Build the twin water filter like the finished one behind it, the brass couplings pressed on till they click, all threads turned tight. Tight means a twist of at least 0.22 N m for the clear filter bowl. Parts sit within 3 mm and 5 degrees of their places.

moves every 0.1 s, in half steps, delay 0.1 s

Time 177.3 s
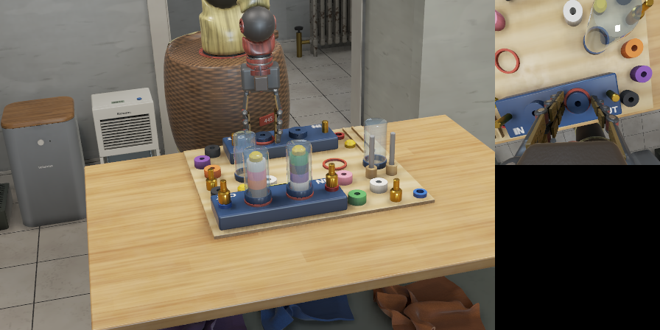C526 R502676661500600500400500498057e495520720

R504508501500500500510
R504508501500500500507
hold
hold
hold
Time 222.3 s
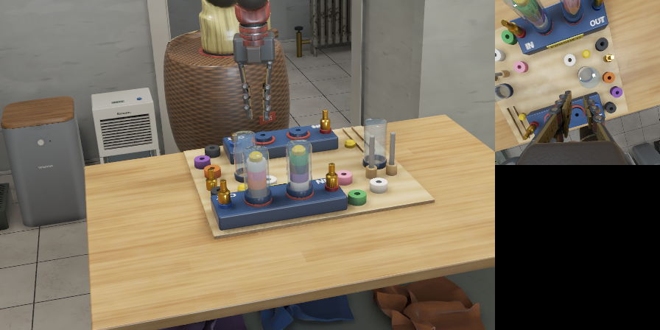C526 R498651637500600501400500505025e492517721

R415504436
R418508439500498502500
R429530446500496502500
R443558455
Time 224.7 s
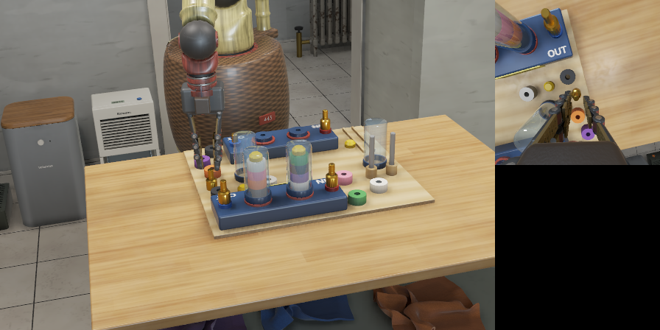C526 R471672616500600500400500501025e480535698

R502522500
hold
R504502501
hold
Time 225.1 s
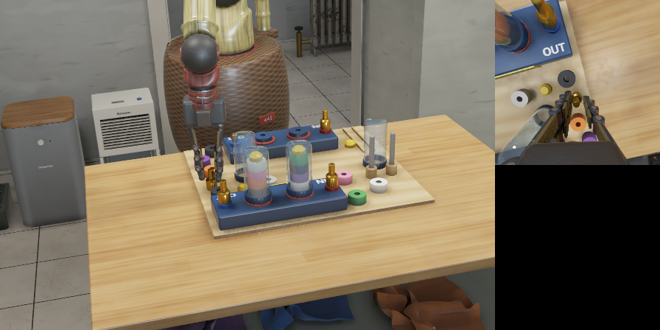C526 R471678616500600500400500501025e479538696

R504502499500500502475
hold
hold
hold
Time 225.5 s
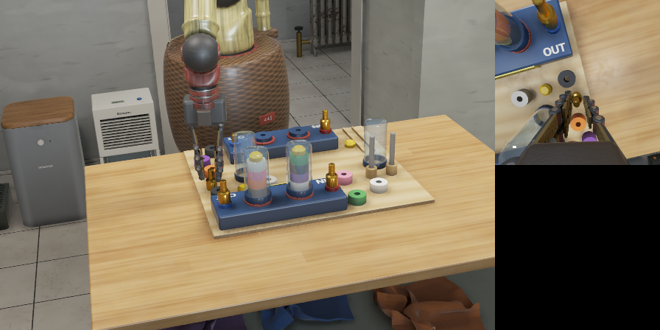C526 R471678616500600500400500501025e480538696

hold
hold
hold
hold
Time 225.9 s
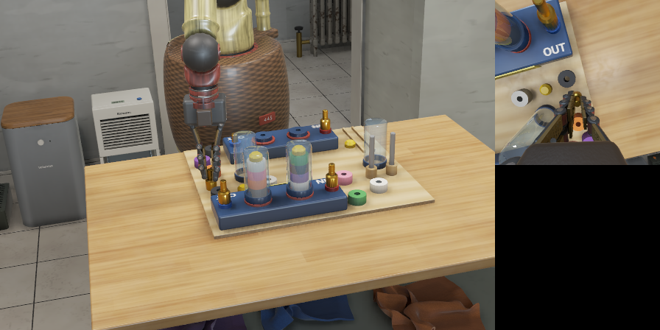C526 R471678616500600500400500501011e480538696

hold
hold
hold
hold
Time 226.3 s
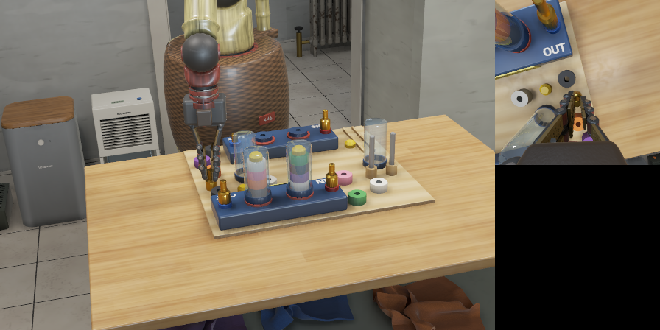C526 R471678616500600500400500501010e480538696

hold
hold
R509474514500494500500
R515446530500488500500
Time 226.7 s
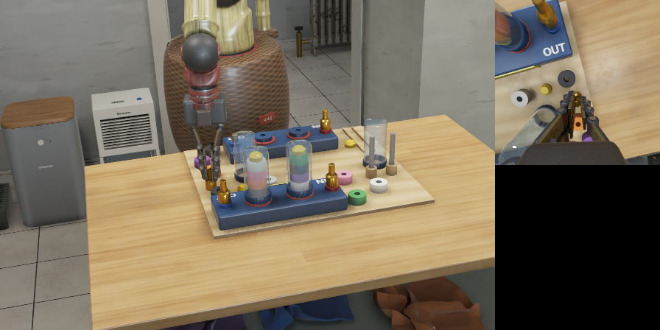C526 R471678616500600500400500501010e480538696

R522420546500484500500
R527414560502480500500
R531420569502478500500
R535438578502480500500
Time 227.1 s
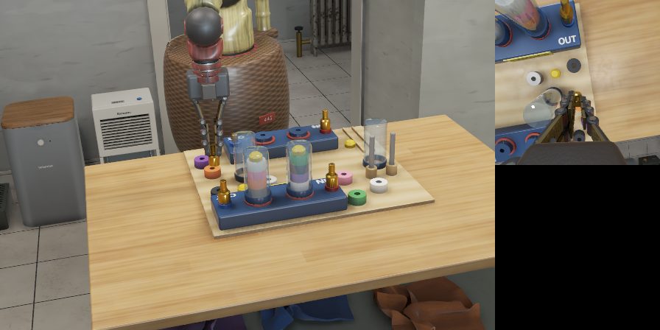C526 R474663625500600499401500490010e481526708

R540472590504480501500
R541502596504480501500
R538520589504478501500
R532520573502480500500
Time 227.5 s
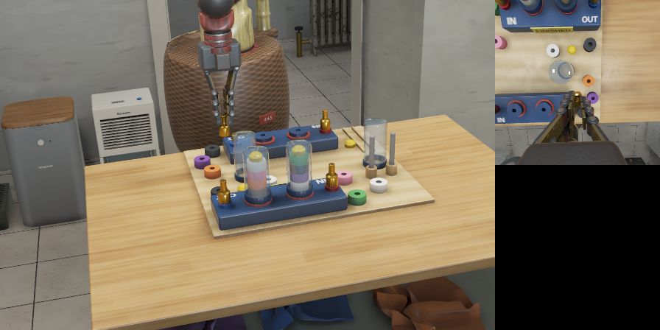C526 R480656644499600499403499475010e485516724

R524516553502488499500
R517510533
R511506515
hold
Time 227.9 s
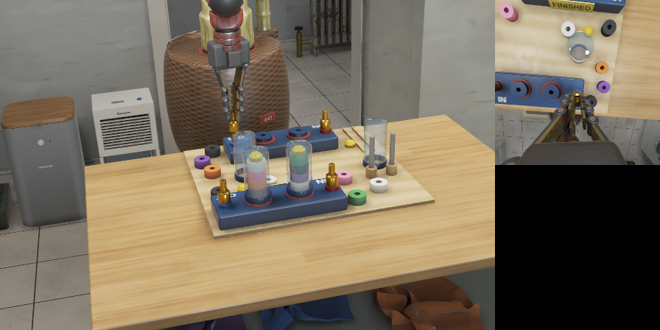C526 R484658656500600500406500466010e486513730

hold
R504502501
hold
hold
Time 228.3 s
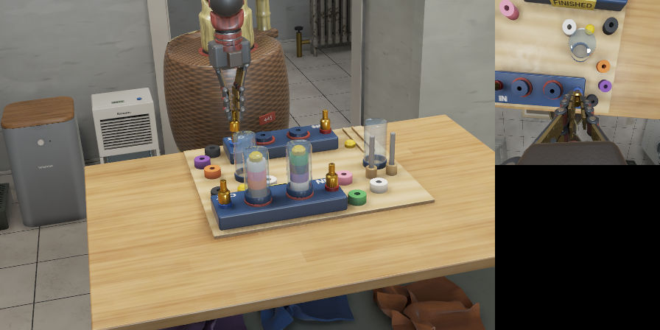C526 R485659657500600500406500466010e486513730

hold
hold
R502510499
R502518500500502502500
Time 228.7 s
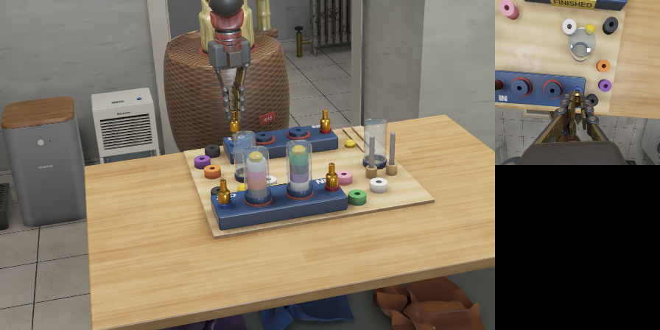C526 R485659657500600500406500466010e486513730

R502520500500516500500
R504514501500530500500
R504508501500538500500
R504508501500540502500
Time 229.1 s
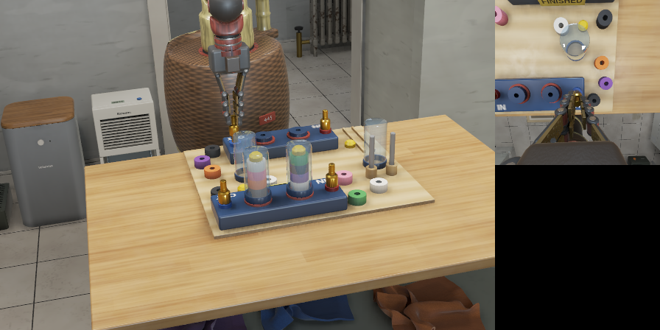C526 R484662657500600500402500480010e486514728

R504508501500540500500
R504508499500536500500
R504506499500522500500
hold
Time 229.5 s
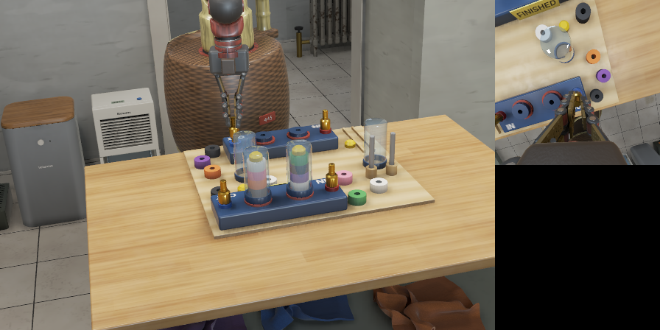C526 R484663657500600500400500507010e486515728

hold
R504510499
R504518499
R504524501
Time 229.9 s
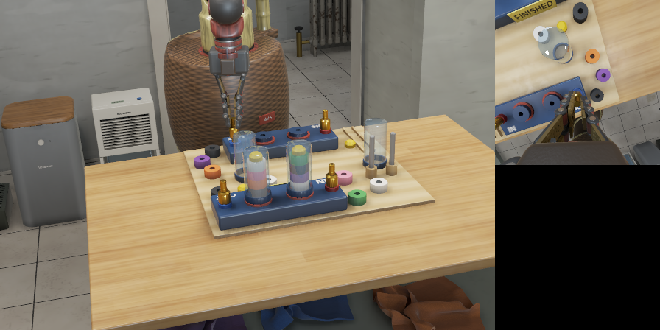C526 R484663657500600500400500508010e486515727

R504530501
R504530501
R504534501
R504540501
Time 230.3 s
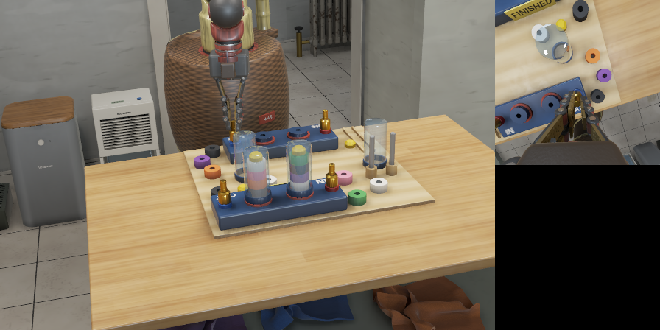C526 R484665657500600500400500508009e486516726

R504544499
R504538501
hold
hold
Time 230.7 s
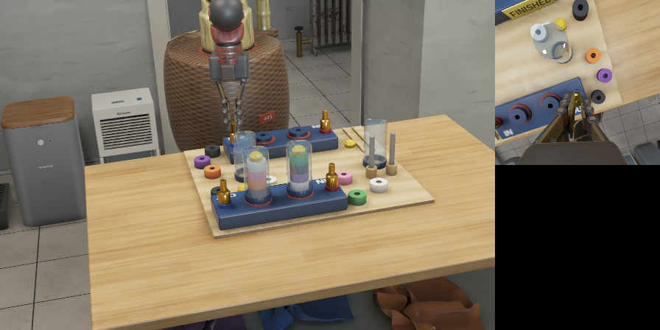C526 R484667657500600500400500508009e486517724

R504528501
R504516501
R504508501
R504500501
R504498501
